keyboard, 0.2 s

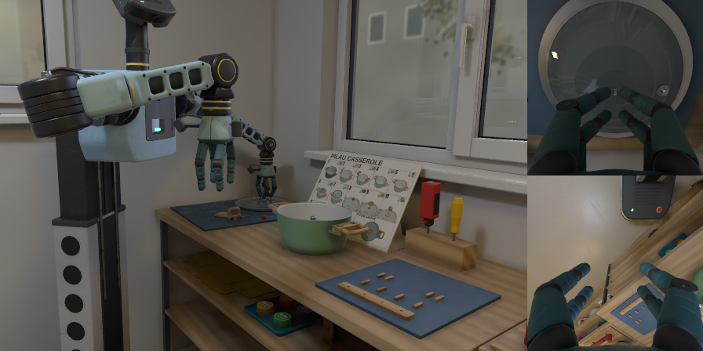R -95 156 875, 0 100 0, 17 0 98, 65, tips 19 -41 131, 19 40 131, -19 40 131, -19 -40 131. L 15 388 1843, 0 100 0, -53 0 85, 10, tips 19 13 130, 19 -13 131, -19 -13 131, -19 13 131. Base. Camera 446, 0 16 99, 100 -1 0

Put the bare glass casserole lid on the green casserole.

L> d1 thumb 0 1 1
